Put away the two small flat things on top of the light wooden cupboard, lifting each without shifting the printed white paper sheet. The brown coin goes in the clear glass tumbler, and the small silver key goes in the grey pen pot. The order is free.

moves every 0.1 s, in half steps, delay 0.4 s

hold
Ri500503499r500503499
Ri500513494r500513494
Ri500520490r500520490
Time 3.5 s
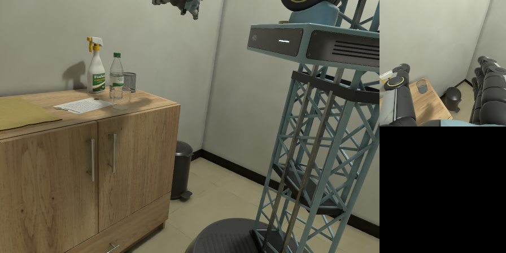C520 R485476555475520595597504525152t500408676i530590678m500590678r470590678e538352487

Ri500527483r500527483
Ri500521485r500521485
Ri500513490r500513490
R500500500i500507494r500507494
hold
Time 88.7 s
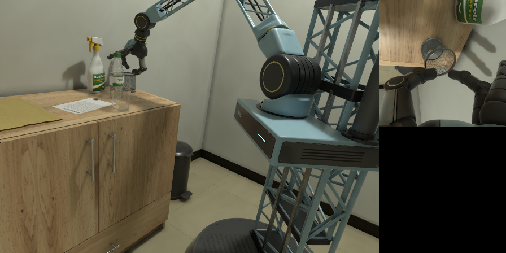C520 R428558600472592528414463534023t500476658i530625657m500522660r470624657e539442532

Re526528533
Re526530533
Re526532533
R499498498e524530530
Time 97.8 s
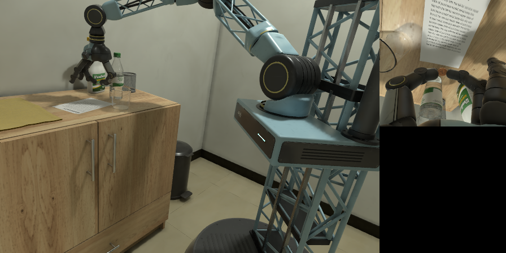C520 R410564529499600509403497523016t500479658i530607670m500518661r470607670e519456532

R566484466497500499500
R556502468495500496500
R546516475
R533526481498500497500
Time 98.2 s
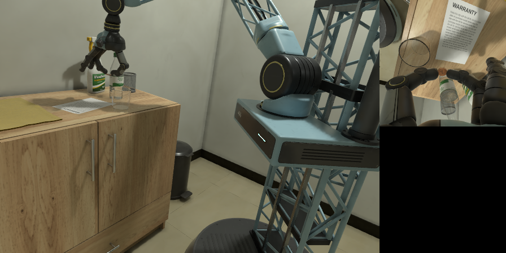C520 R424551522491599510403489522016t500479658i530606671m500518661r470606671e537439528

R521528488
R508518494
R503506498499500498500
hold
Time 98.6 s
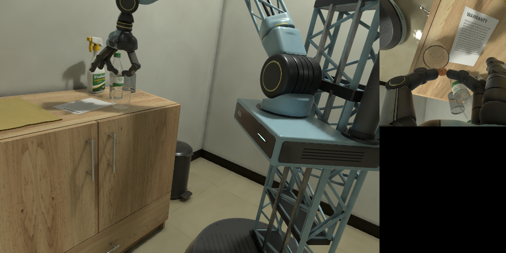C520 R436550515491599509403489523016t500479658i530606671m500518661r470606671e546432525

hold
R495514496e491512508
R491528494
R491532494
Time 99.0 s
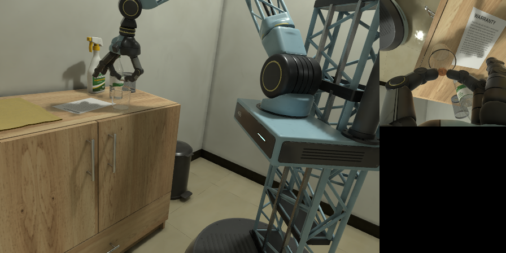C520 R439554514492599508403490523016t500479658i530606671m500518661r470606671e546432525

R497526495
R500520500
R500516500
R499508498t500502499m500495497
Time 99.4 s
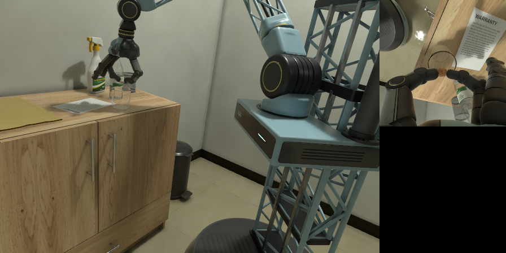C520 R438557513493599508403491523016t500479658i530606671m500518661r470606671e544434526

hold
hold
R501500502
hold
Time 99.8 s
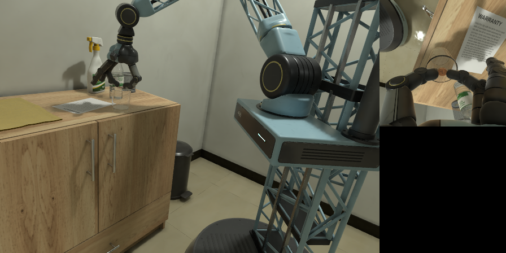C520 R438562513493599508403491523016t500479658i530606671m500518661r470606671e542436527

hold
Rt500501500m500498499
Rt500501500m500499500
Rt500499500m500501500
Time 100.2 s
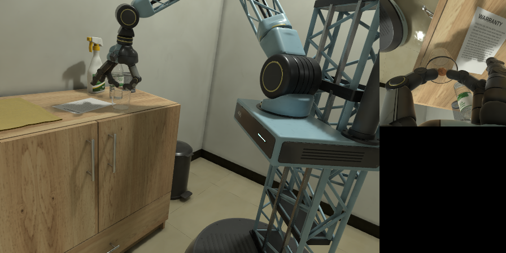C520 R438562513493599508403491523016t500478658i530606671m500518660r470606671e541436527

hold
Rt500498500m500502500
Rt500497500i500509494m500504500r500509494
Rt500498500i500514490r500513491
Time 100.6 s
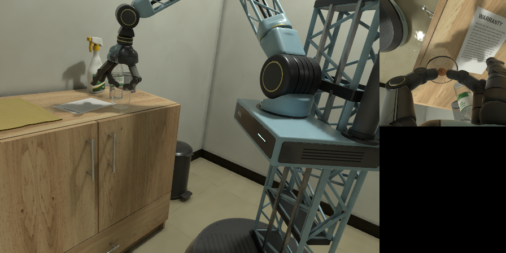C520 R438562513493599508403491523016t500478658i530606671m500518661r470606671e541436527

Ri500514490r500513491
Ri500510492r500510493
Ri500506495r500507495
Rr500504497
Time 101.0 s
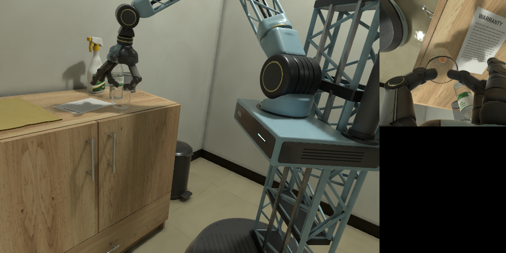C520 R438562513493599508403491523021t500476658i530610668m500521661r470610668e541436527

Ri500503497
Rr500501499
hold
Ri500503497
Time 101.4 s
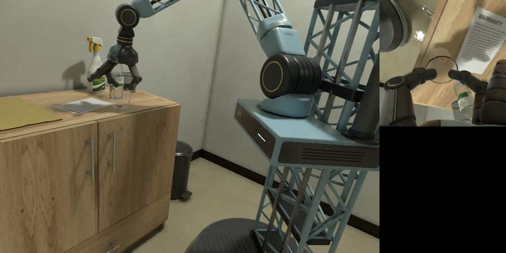C520 R438562513493599508403491523023t500475658i530622659m500522661r470624658e541436527

R500494500t500497500m500503500
R500482500t500494500i500504496m500507500
R502466499t500491500m500510499e514488496
R503454498t500489501m500511501e522484493
R509444496501500502500t500488507i500503497m500511507e533474485
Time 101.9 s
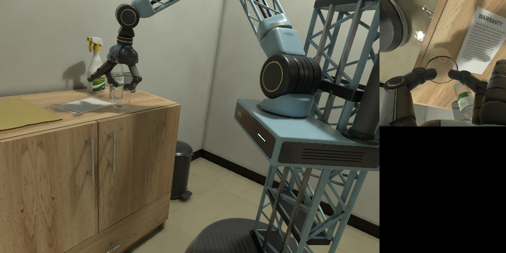C520 R438562513493599508403491523025t500475658i530622660m500523661r470624657e542436527

R521434491502500506500m500509509e548462475
R532430484502498511500i500503497
R544434480502498513500
R552444478502500513500t500498502
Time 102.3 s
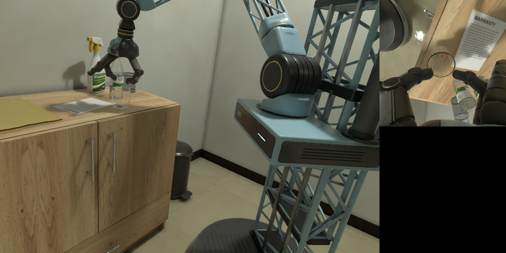C520 R438554512492599508403490523045t500465659i530622660m500533661r470624657e544433526

R554456476502500513500t500499501i500503497e581454452
R553466475502500511500t500501499e574462456
R552476478501500509500t500501499
R549484477499500506500i500503497
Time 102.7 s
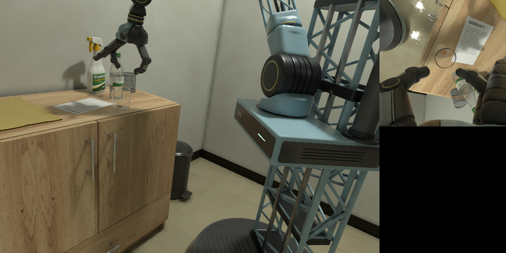C520 R446540509484598510404482522059t500458666i530621660m500541669r470625657e558423518

R544492480499500503500t500499501
R536496486499500503500i500503497
R521498491i500503497
Ri500506494
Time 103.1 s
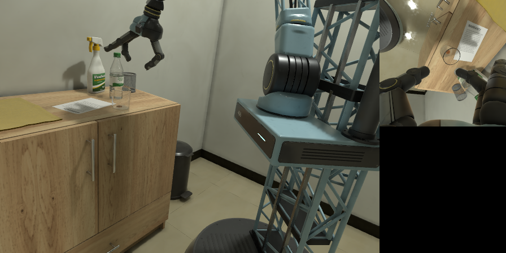C520 R458533503475596512406473521060t500458666i530619662m500541669r470625657e577412505

hold
hold
hold
hold
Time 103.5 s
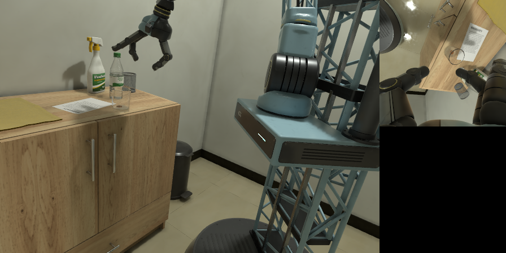C520 R463532501473596512407471521061t500457667i530617663m500541669r470625657e582410501

hold
hold
hold
hold
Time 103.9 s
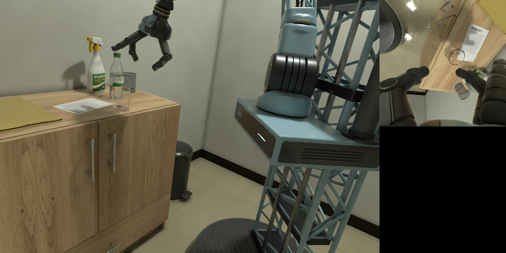C520 R463532501474596512406472521061t500456667i530619662m500541669r470625657e582410501

hold
hold
hold
hold
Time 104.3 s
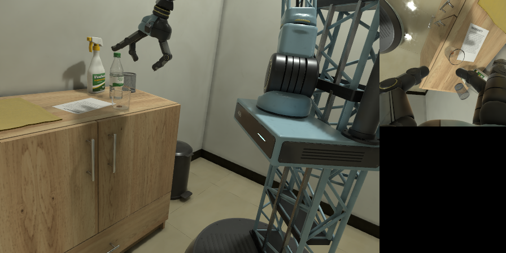C520 R463532501474596512406472521061t500456667i530619662m500541669r470625657e582410501

hold
hold
hold
hold
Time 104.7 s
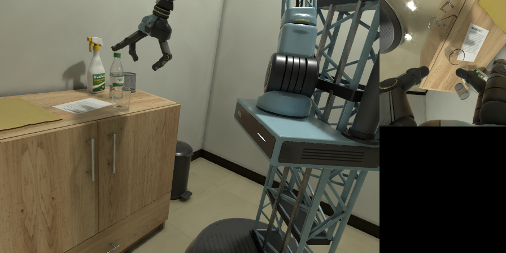C520 R463532501474596512406472521061t500456667i530619662m500541669r470625657e582410501

done
